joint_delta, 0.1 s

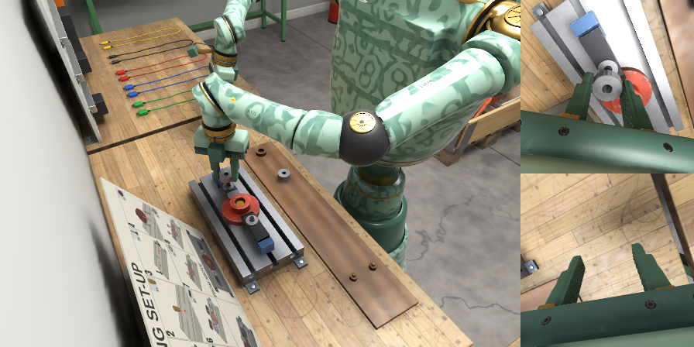R joints 53 71 -65 129 84 -97 -80, 392 -320 128, 30 -7 -95, -22 -98 0, 59. L joints 75 1 -80 67 105 -112 148, 491 -29 117, 0 0 -100, -74 67 0, 33. Torso joints 423. Base. Camera 694 545 688, -33 -65 -69, -88 48 -3

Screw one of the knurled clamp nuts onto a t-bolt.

R500500500500500499501500 L488496495496482514494490 B500500500
